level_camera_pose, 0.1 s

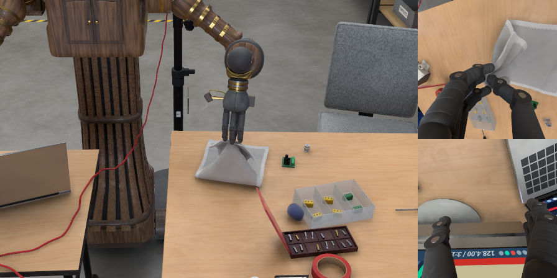R -780 970 1191, 0 100 0, 100 0 7, 126, tips 0 -75 145, 23 74 147, 0 74 147, -23 74 147. L 97 914 1373, -6 95 -32, 16 32 93, 1, tips 0 8 145, 23 2 145, 0 -11 149, -23 2 144. Camera 1085, 1 56 83, 100 -3 0
R305743548500600500600500507126t500500500i500500500m500500500r500500500 L524729593494595468516532593001t500500500i500500500m500500500r500500500

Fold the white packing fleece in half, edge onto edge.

L526731601496598480516520597000t500490495i500501500m500513495
